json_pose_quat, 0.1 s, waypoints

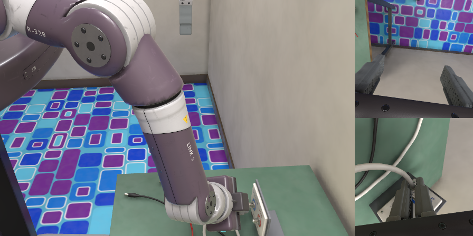R 559 -209 860, 46 58 -67, -6 78 63, 11. L 446 171 1119, 0 0 -100, 0 100 0, 94. Base. Camera 450 -712 1410, -3 83 -55, 100 2 -1
{"right": {"position": [0.559, -0.209, 0.860], "rotation": [0.235, 0.052, 0.913, 0.329], "gripper": 0.011}, "left": {"position": [0.446, 0.171, 1.119], "rotation": [0.001, 0.000, -1.000, -0.001], "gripper": 0.094}, "base": [0.000, 0.000, 0.000]}

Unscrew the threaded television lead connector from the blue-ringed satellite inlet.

{"right": {"position": [0.561, -0.208, 0.860], "rotation": [0.256, -0.018, 0.962, 0.092], "gripper": 0.008}, "left": {"position": [0.447, 0.171, 1.119], "rotation": [0.001, 0.000, -1.000, 0.000]}}
